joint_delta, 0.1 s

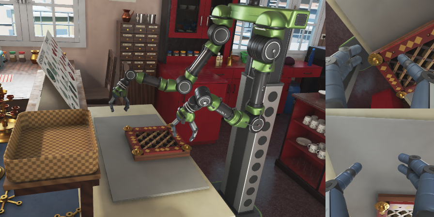R joints 15 23 81 16 -67 156, 653 -350 98, 0 0 -100, -99 -13 0, 69, tips 0 -44 145, 12 43 147, -12 43 147. L joints 2 -9 131 25 -89 148, 428 186 162, 0 -1 -100, 80 -60 1, 69, tips 0 44 146, 12 -42 147, -12 -43 147. Torso joints 628. Base. Camera 961 1331 808, -31 -87 -37, -95 31 8

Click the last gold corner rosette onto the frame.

R500500500500500500501t500500500i500501500m500501500 L579515491491495502501t500500500i500500500m500500500 B500500500
